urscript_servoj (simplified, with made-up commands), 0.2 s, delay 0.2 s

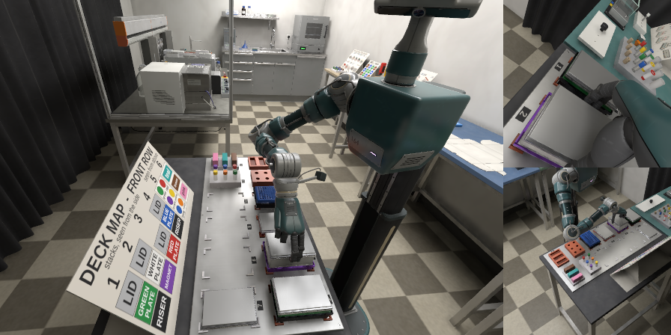R joints 44 30 -72 125 51 -68 4, 333 95 71, -1 0 -100, 18 98 0, 85, tips 14 -3 124, 24 96 125, 7 97 125, -10 43 56, -22 42 50. Torso joints 783. Base. Camera 595 481 613, -27 -79 -55, -96 29 5
servoj([0.7715, 0.5203, -1.2575, 2.1761, 0.8852, -1.1859, 0.0742])
rq_move(29)
set_thumb([0.014, -0.003, 0.124])
set_index([0.024, 0.096, 0.125])
set_middle([0.007, 0.097, 0.125])
set_ring([-0.010, 0.043, 0.056])
set_little([-0.022, 0.042, 0.050])
set_torso([0.783])
set_base([0.000, 0.000, 0.0000])

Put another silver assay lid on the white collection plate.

servoj([0.8724, 0.4813, -1.1911, 2.2000, 0.9941, -1.2811, 0.1184])
rq_move(16)
set_thumb([0.014, -0.006, 0.124])
set_index([0.024, 0.100, 0.125])
set_middle([0.007, 0.100, 0.125])
set_ring([-0.010, 0.042, 0.058])
set_little([-0.022, 0.041, 0.052])
set_base([0.000, 0.000, -0.0001])
